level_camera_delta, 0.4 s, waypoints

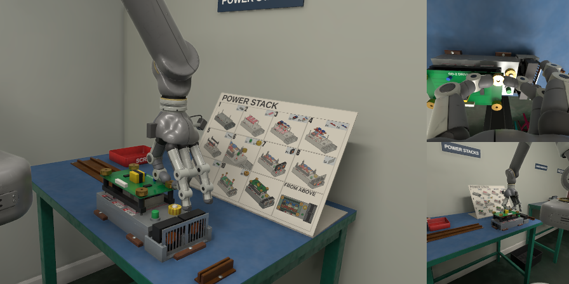R -82 290 747, 0 100 0, 70 0 -72, 17, tips 0 -20 157, 30 95 176, 0 20 159, -30 94 176. Base. Camera 391, 1 24 97, 100 -6 0

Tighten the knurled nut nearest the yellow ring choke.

R500500500500500500508t500495500i500500500m500504500r500501500 B500500500
